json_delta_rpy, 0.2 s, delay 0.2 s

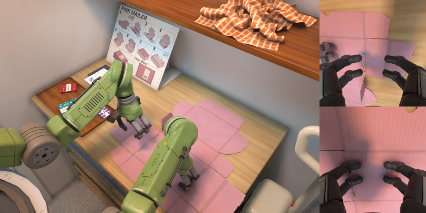R 497 -78 801, 1 0 -100, -1 100 0, 46, tips 19 -31 130, 18 31 130, -18 31 131, -18 -31 130. L 503 134 867, 1 -14 -99, 0 99 -14, 46, tips 18 31 131, 18 -30 131, -18 -30 131, -18 31 131. Base. Camera 147 -325 1580, 51 48 -71, 68 -73 0

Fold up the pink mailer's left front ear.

{"right": {"position": {"x": -0.3, "y": 0.0, "z": 0.2}, "grip": 0.43}, "left": {"position": {"x": -29.9, "y": 4.2, "z": -19.4}, "grip": 0.37}}
